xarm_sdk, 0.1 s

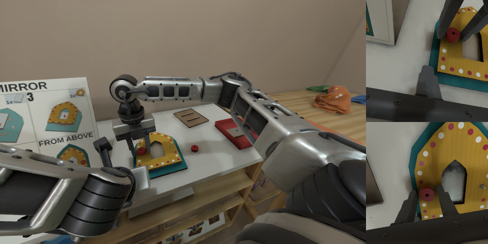R 442 -119 43, -1 0 -100, -18 -98 0, 38. L 374 -61 23, 64 -21 -74, -31 -95 0, 0. Base. Head -37 32. Camera 112 -53 342, 68 -51 -53, -60 -80 0
right.set_servo_cartesian([441.9, -119.2, 43.3, -180.0, 0.3, -10.2])
right.set_gripper_position(291)
left.set_servo_cartesian([373.9, -60.7, 22.8, 179.8, -42.3, -18.0])
left.set_gripper_position(0)
base.move(0.0, 0.0, 0.0)
head.move(-36.5, 31.7)

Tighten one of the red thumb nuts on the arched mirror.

right.set_servo_cartesian([441.8, -119.1, 43.3, -180.3, -0.1, 12.3])
left.set_servo_cartesian([373.5, -60.6, 20.3, 179.9, -41.9, -18.1])
